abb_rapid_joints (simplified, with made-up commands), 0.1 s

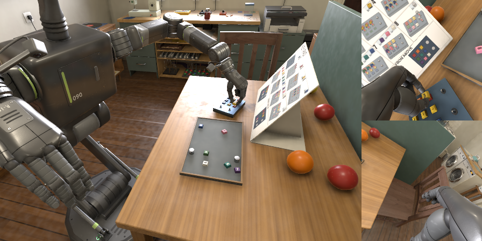R joints 103 73 -56 127 -96 98 -128, 410 -293 289, 0 0 -100, 100 0 0, 96, tips 15 -12 123, 21 106 124, 4 106 125, -13 107 122, -28 104 102. L joints 115 83 -119 105 75 -42 22, 493 434 53, 0 0 -100, -99 11 0, 2, tips 15 -36 124, 15 -62 125, 6 -44 72, -10 -40 63, -21 -40 57. Torso joints 190. Camera 704 -387 560, -42 68 -60, 87 50 -4
T_ROB_R: MoveAbsJ [103.4,72.6,-56.2,127.3,-95.7,97.7,-128.5], v10, fine, tool0;
T_ROB_R: g_MoveTo 96.0;
T_ROB_R: Set_thumb [14.9,-12.0,123.1];
T_ROB_R: Set_index [21.1,105.6,124.2];
T_ROB_R: Set_middle [3.9,106.3,125.3];
T_ROB_R: Set_ring [-12.5,106.7,121.6];
T_ROB_R: Set_little [-28.1,104.4,102.2];
T_ROB_L: MoveAbsJ [115.3,83.5,-119.5,104.8,75.2,-41.7,21.7], v10, fine, tool0;
T_ROB_L: g_MoveTo 2.3;
T_ROB_L: Set_thumb [15.0,-35.7,124.4];
T_ROB_L: Set_index [15.5,-62.2,124.9];
T_ROB_L: Set_middle [6.2,-43.9,71.6];
T_ROB_L: Set_ring [-9.5,-40.3,63.2];
T_ROB_L: Set_little [-21.2,-39.5,57.3];
Set_torso [190.1];

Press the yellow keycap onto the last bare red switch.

T_ROB_L: MoveAbsJ [114.7,83.4,-119.7,104.8,74.7,-41.0,22.1], v30, fine, tool0;
T_ROB_L: g_MoveTo 0.0;
T_ROB_L: Set_thumb [15.1,-38.2,123.9];
T_ROB_L: Set_index [15.6,-60.4,124.4];
T_ROB_L: Set_middle [6.1,-43.6,72.0];
T_ROB_L: Set_ring [-9.6,-41.0,63.9];
T_ROB_L: Set_little [-21.0,-39.6,57.3];
